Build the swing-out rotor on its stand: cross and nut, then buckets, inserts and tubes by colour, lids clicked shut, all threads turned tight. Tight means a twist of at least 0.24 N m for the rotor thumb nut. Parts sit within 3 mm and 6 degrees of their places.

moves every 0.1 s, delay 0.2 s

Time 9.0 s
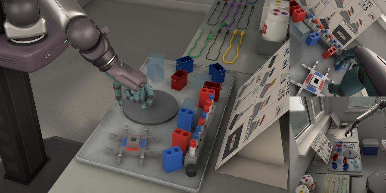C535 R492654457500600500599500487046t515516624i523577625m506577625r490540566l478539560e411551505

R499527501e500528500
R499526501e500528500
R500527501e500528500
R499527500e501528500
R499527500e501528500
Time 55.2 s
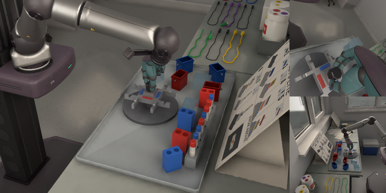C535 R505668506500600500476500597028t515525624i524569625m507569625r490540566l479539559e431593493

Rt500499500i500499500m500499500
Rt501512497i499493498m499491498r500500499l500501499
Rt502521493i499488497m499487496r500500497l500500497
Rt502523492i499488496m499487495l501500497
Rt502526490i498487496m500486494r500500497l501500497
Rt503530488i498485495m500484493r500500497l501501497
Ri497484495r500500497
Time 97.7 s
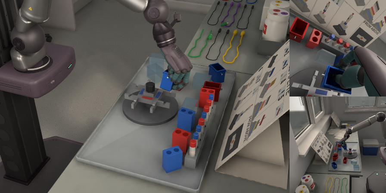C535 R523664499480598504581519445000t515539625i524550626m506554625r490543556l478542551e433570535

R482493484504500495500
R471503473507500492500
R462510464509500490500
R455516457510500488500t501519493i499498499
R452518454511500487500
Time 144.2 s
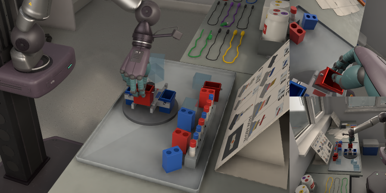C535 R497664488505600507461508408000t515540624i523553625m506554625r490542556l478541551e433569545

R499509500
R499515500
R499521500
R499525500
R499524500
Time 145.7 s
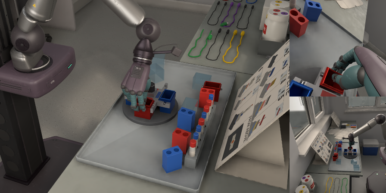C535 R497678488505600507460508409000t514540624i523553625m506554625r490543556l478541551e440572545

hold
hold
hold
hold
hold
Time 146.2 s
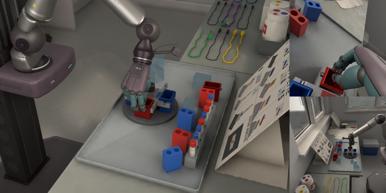C535 R497678488505600507460508409000t514540624i523553625m506554625r490543556l478541551e440572545

hold
hold
hold
Rt502514495i499494498
hold
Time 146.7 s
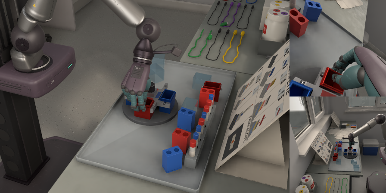C535 R497678488505600507460508409000t514540624i523553625m506554625r490543556l478541551e440572545

hold
hold
hold
hold
hold
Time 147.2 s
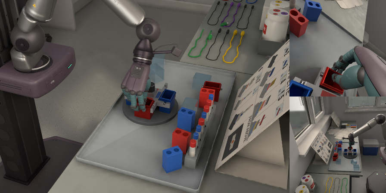C535 R497678488505600507460508409000t515540624i524553626m506554625r490543556l478541551e440572545

hold
hold
hold
hold
hold
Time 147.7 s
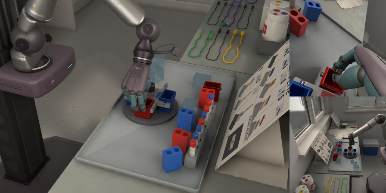C535 R497678488505600507460508409000t515540624i524553626m506554625r490543556l478541551e440572545

hold
hold
hold
hold
hold
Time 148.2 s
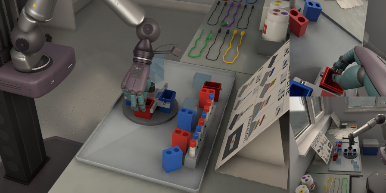C535 R497678488505600507460508409000t515540624i524553626m506554625r490543556l478541551e440572545

hold
hold
Rt503514495m499494497
hold
hold
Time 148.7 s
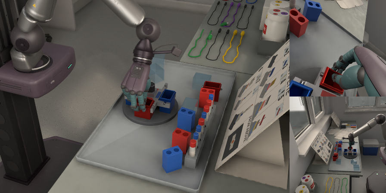C535 R497678488505600507460508409000t515540624i524553626m506554625r490543556l478541551e440572545

hold
hold
hold
hold
hold
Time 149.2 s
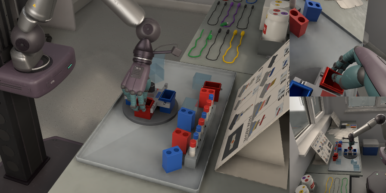C535 R497678488505600507460508409000t515540624i524553625m506554625r490543556l478541551e440572545

hold
R499500500t501508498i499496499m500497499
Rt500501500i500499500m500499500
Rt500498500i500502500m500502500
Rt500496500i500504500m500504500
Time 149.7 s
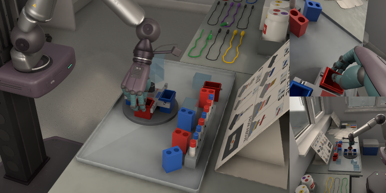C535 R497678488505600507460508409000t515539624i524553626m506554625r490543556l478541551e440572545

Rt500494500i500510500m500507500r500499502l500499501
Rt500494500i500508500r500500504l500499503
Rt500497500i500504500r500499503
Rr500498506l501499505
Rm501500500r500499505
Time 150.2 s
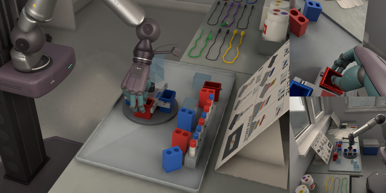C535 R497678488505600507460508409014t514533624i524562626m506561625r490542559l478540553e440572545

Rl500500503
R499495500r500500502l500500502
R499486500r500500502l500500502
R501478501
R506473504499499500500
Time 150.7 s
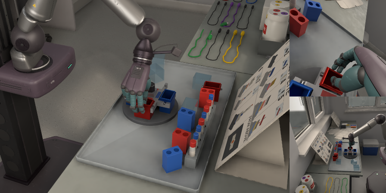C535 R497677488505600507460508409014t515533624i524561626m507561625r490541564l478540558e439572545

R515476510498499501500
R530484519496498502500r500499501
R544493527494498503500
R554499533493497503500
R560501537493496503500l501499501
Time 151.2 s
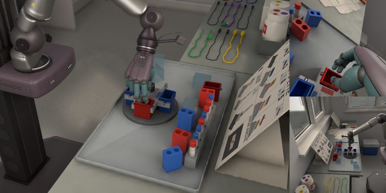C535 R504668491503600504461505408014t515533624i524561626m507561625r490540566l478540559e441573547

R561501539493496503500
R562501539492496503500
R562501539492497503500
R562501539492497503500
R563501538492496502500
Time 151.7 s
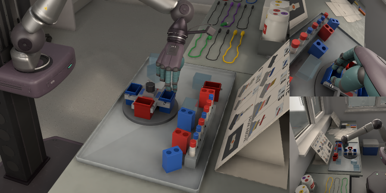C535 R529669506498600493466493406014t515533624i524561626m507561625r490540567l479539560e459586554

R560501536492496502500
R555501534493496502500
R543504528495497501500
R529509519497498500500
R515510510
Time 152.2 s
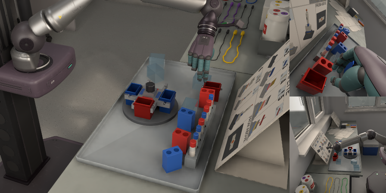C535 R554669520494598482471481406014t515533624i524561626m507561625r490540567l479539560e476611560

R506507504
R501503501500500500500
hold
hold
hold
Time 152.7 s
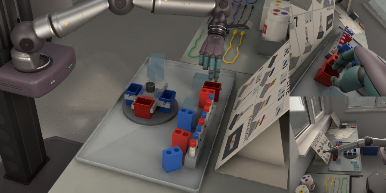C535 R559672524494598480472479406014t515533624i524561626m507561625r490540567l479539560e479620561

hold
hold
hold
hold
hold
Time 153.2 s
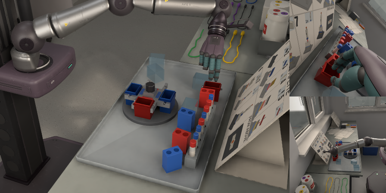C535 R559673524494598480472479406014t515533624i524561626m507561625r490540567l479539560e479620561

hold
hold
hold
hold
hold
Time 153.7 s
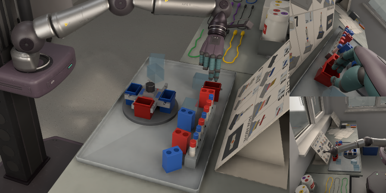C535 R560673524494598480472479406014t515533624i524561626m507561625r490540567l479539560e479620561

hold
hold
hold
hold
hold
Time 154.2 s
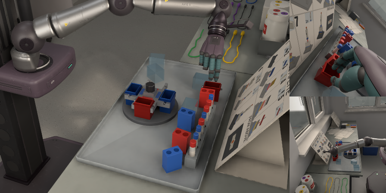C535 R560673524494598480472479406014t515533624i524561626m507561625r490540567l479539560e479620561

hold
hold
hold
hold
hold
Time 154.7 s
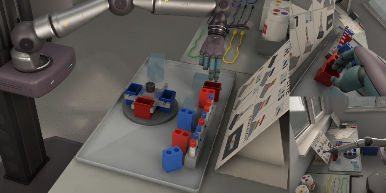C535 R560673524494598480472479406014t515533624i524561626m507561625r490540567l479539560e479620561

hold
hold
R499503499t500501500i500498500m500499500
R499507499
R498514499
